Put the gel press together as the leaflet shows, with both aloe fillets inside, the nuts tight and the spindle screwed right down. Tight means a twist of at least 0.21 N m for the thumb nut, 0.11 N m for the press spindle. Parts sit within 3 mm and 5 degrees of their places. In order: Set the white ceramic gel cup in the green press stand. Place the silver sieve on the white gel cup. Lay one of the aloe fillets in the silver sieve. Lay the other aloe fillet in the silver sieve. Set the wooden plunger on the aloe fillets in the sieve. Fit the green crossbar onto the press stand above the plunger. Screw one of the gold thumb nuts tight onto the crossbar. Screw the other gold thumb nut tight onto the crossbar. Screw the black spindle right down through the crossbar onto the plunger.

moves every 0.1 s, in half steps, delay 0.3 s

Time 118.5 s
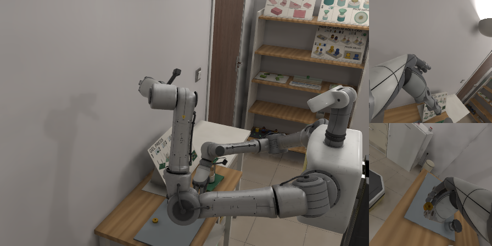C526 R531786629500600499454499411021t515532634i526569636m506569635r488547560e625732664 L485623564539545580585516450103t509510633i525388635m507387635r489387631e506688483

R545476601500490498500t500516495i499493498m500493497
R540474603500490498500t500520494i499491498m500491497
R534474604500490498500t500520494i498490498
R528474607500490498500t500519494i498490497m500490496
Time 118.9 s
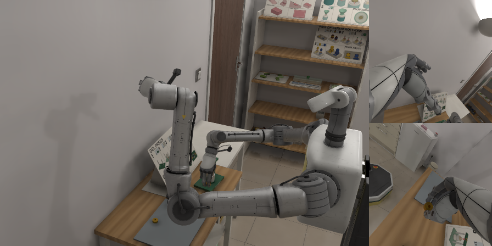C526 R540781650499600500462499408021t515532634i526569635m507569635r488547560e633724671 L485623565539545580585516450103t509510633i525388635m507387635r489387631e506688483

R524476606500488498500t500518495m500490496
R519476608500488500500t499515496i499491497m500492497
R517476607500490500500t499514496i499493498m499493497
R516476605502490498500t499513497i499494499m499494498
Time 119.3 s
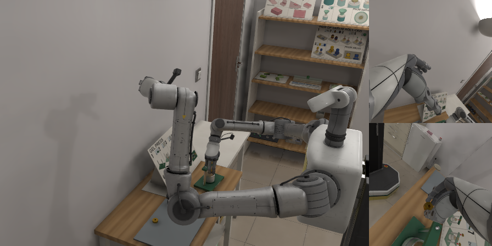C526 R546776673500600499468499405020t516533634i526569635m507569635r488547560e635717675 L485623565539545580585516450103t509510633i525388635m507387635r489387631e506688483

R513482593502490498500t499512497i499495499m500495498
R511492578502492498500t499511497
R510502556502494498500t499509497i499496498m500496498
R507506537504496499500t499507498i499497499m500497499
